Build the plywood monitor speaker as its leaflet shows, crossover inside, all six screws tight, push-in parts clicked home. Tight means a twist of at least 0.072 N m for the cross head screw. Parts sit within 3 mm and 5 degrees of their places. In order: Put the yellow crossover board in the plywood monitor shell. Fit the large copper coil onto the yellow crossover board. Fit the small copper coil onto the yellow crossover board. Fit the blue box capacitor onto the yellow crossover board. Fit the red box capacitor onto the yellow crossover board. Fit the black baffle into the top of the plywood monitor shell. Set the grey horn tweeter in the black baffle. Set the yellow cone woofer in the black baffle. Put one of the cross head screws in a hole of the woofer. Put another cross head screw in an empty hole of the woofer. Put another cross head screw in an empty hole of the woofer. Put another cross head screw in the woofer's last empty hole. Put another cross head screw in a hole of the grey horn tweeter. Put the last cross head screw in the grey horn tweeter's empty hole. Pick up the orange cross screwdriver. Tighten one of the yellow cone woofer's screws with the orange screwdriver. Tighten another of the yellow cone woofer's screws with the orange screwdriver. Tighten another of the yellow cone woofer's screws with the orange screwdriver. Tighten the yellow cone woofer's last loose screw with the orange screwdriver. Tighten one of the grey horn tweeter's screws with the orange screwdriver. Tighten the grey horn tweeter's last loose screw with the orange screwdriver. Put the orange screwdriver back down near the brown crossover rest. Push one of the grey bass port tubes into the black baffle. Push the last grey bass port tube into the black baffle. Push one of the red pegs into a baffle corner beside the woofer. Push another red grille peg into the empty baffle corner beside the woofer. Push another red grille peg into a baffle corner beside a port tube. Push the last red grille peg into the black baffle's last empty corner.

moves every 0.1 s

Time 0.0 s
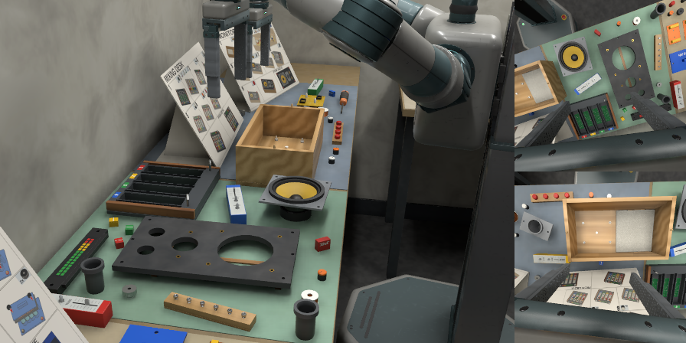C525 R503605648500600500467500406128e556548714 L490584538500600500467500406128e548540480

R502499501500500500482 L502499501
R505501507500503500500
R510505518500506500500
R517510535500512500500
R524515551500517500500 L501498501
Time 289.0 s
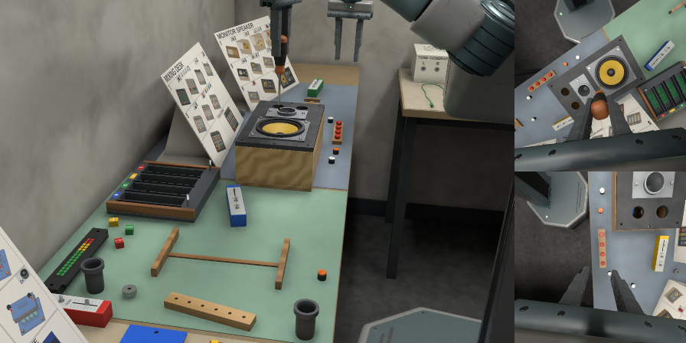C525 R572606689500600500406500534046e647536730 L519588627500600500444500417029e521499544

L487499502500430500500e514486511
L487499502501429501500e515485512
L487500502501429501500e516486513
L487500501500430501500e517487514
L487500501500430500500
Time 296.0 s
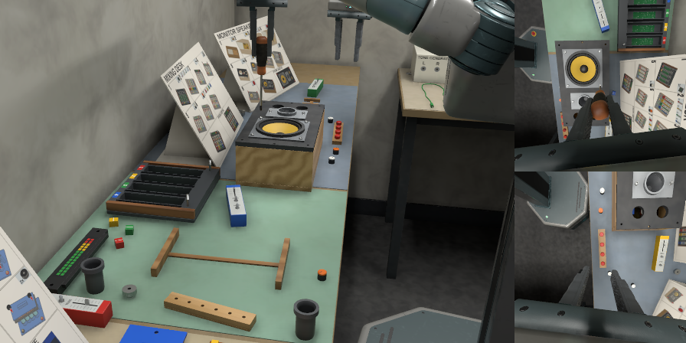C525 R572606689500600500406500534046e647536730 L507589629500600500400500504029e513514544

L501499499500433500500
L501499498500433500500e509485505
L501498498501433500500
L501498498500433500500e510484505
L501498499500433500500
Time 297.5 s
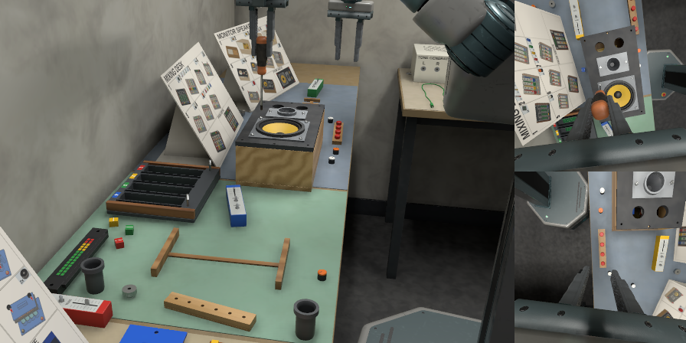C525 R573606689500600500406500534046e647536730 L507589629500600500598500481029e530491552

hold
hold
L501499499500500500500
L502500499
L502507498e492511502
L502515498e487517500
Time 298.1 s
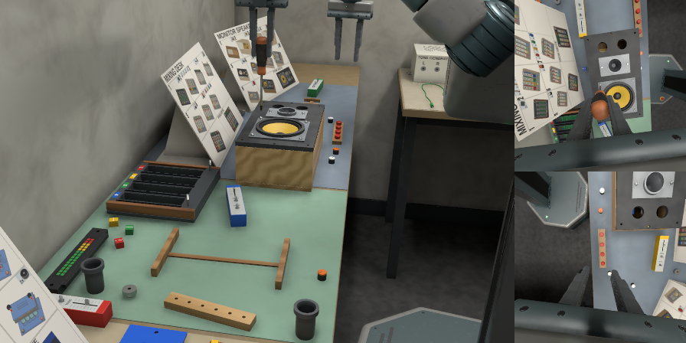C525 R572606689500600500406500534046e647536730 L507589629500600500599500484029e531491552

L501517498e487518501
L500513498500499500500e491513503
L501507498
L501502498500503500500
L501501498500523500500
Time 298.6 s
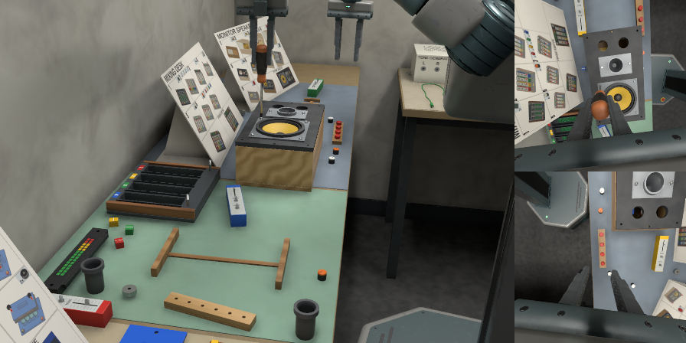C525 R572606689500600500406500534046e647536730 L507595629500600500599500483029e527494552

L501501498500544500500
L500501498500560500500e483521493
L500501498500566499500
L500501498500567499500e484523494
L501501498500567499500
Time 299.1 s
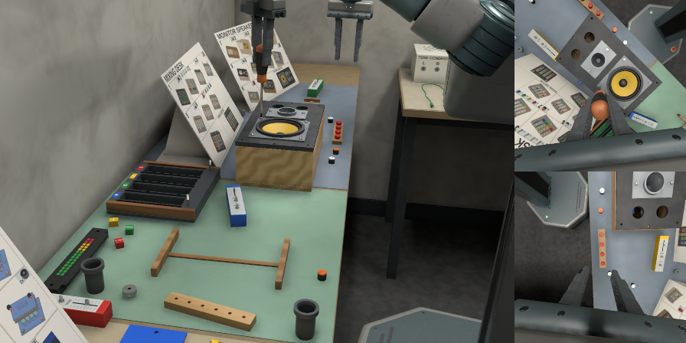C525 R572606689500600500406500534046e647536730 L507595629500600500565500424029e521501548

L501501498500568500500
L501501498500568500500e486523496
L501501498499568499500
L500501498499568499500e489522498
L500501497499568499500
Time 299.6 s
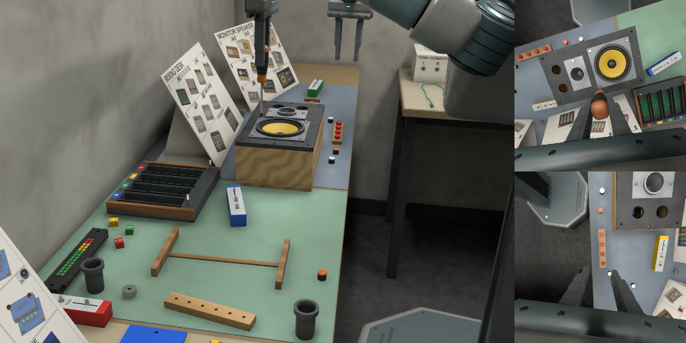C525 R572606689500600500406500534046e647536730 L507595629500600500461500408029e516510545

L501501497500568500500e491519499
L501501497499568500500
L501501497499568500500e494517502
L500501497499567500500
L500501497499567500500
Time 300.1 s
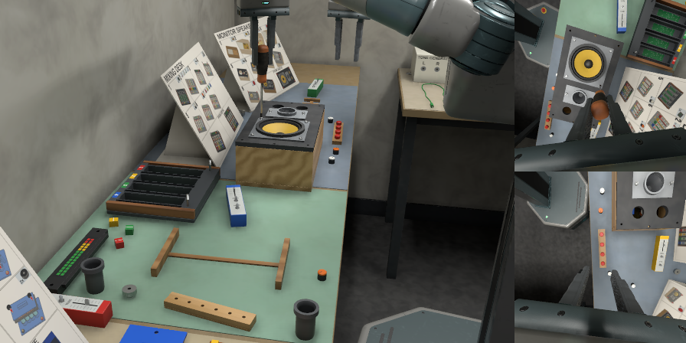C525 R572606689500600500406500534046e647536730 L508595629500600501401500484029e512517544

L500501497499568500500e495517502
L500501497499568500500
L500501497499568500500
L500501497499568501500e497514504
L500501497499568501500
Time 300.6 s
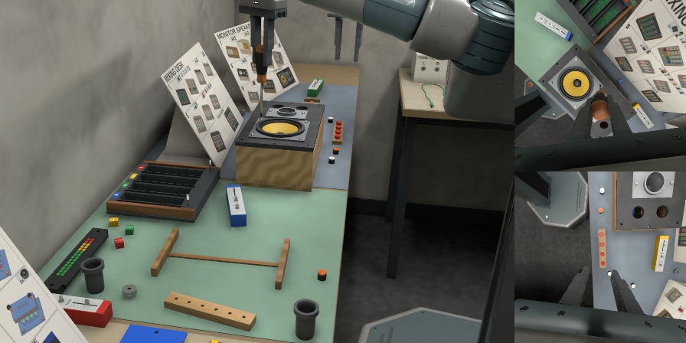C525 R572606689500600500406500534046e647536730 L508595629500600501434500575029e510523543

L500501497499568501500e498511504
L500501498499568501500
L500501498499564501500
L500500498500545500500
L500500497500524500500
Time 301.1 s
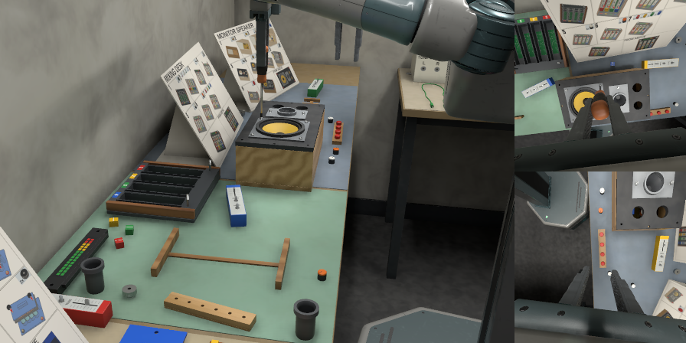C525 R572606689500600500406500534046e647536730 L508595629500600500521500598029e509528543

hold
hold
hold
L500489498e504490504
L500479498499496501500e506484506
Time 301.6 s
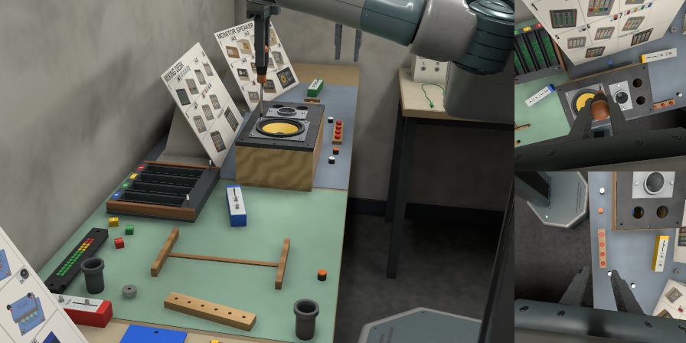C525 R572606689500600500406500534046e647536730 L507595629501600501528499596029e508528543

L500478498499478501500e506483505
L502486499500456500500e504489503
L502495499500441500500e504490503
L501498499500435500500e504491502
L500499499500434500500
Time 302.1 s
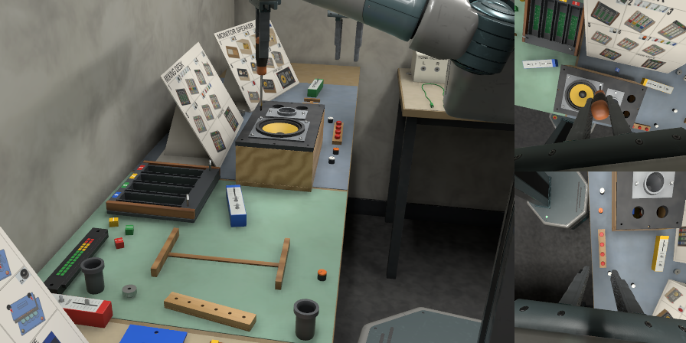C525 R572606689500600500406500534046e647536730 L507589629500600500468500595029e511521543

L501499499500433500500e505489502
L501498499500433500500
L501498498500433500500e506486503
L501499498500433500500
L500499498500433500500e507485503
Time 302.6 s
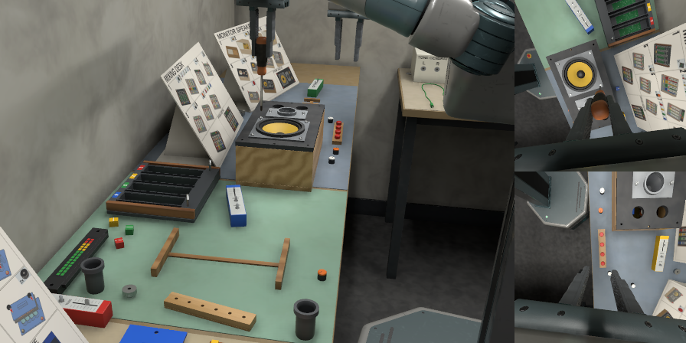C525 R572606689500600500406500534046e647536730 L507589629500600500403500524029e513516544

L501499498500433500500
L500498499500433500500
L501498499500433500500e508486505
L501498499500433500500
L501499498500433500500e511482505
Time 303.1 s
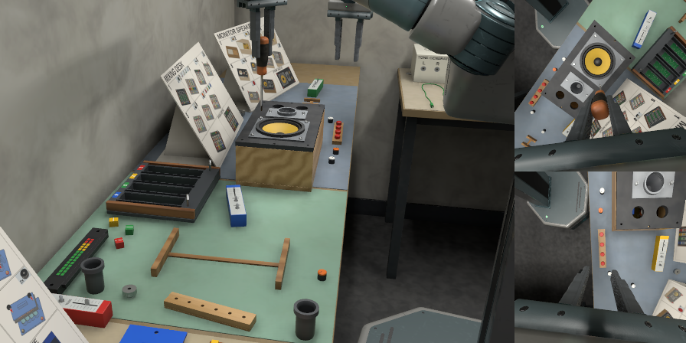C525 R572606689500600500406500534046e647536730 L507589629500600500428500431029e516509545

L501499498500433500500
L501499498500433500500
L501498498500433500500e512483507
L500498499500433501500
L500498499500433501500
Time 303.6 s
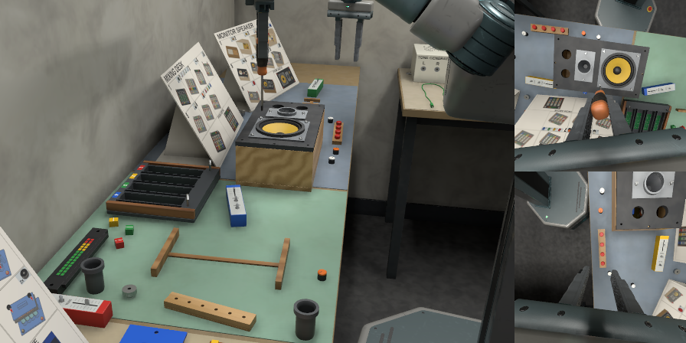C525 R572606689500600500406500534046e647536730 L507589629500600500520500402029e521501547

L501499499500433501500e516483510
L501499498501433500500
L501498498501433500500e519482512
L501498498500437500500
L500498498500455500500
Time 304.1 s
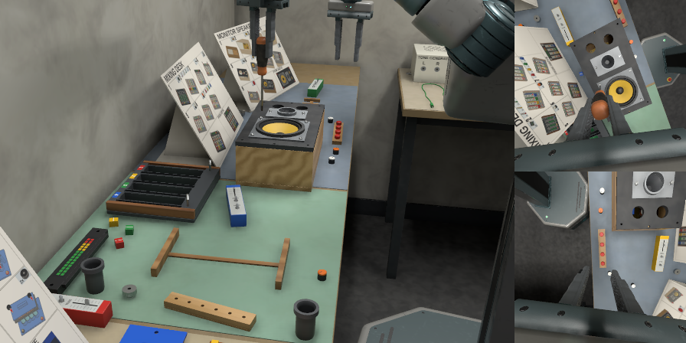C525 R572606689500600500406500534046e647536730 L507589629500600500593500464029e528493551

hold
hold
hold
hold
L501507499
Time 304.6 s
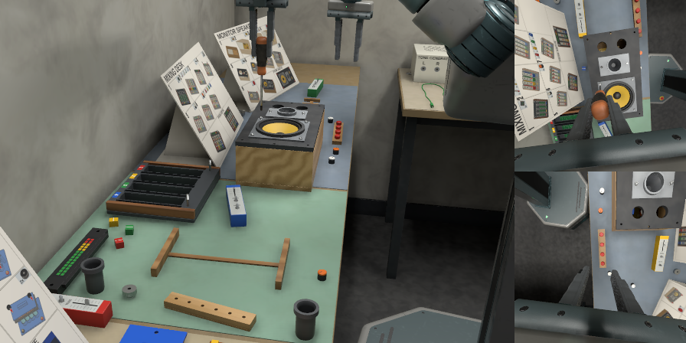C525 R572606689500600500406500534046e646536730 L507589629500600500599500483029e530491552

L501515500500499500500
L501518500
L500514499
L500508498
L501503497500504501500
